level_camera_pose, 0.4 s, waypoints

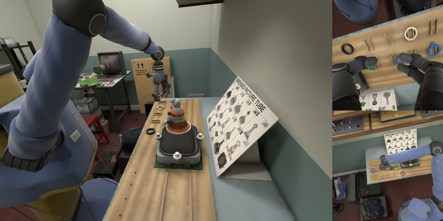R -61 389 879, -1 100 -1, 44 1 90, 49, tips 0 -36 160, 15 36 162, -15 36 162. Base. Camera 522, -4 48 88, 100 8 0
R485597470499600499544501590049t500500500i500500500m500500500 B500500500

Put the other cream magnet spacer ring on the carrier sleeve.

R479614496499600500520500598050
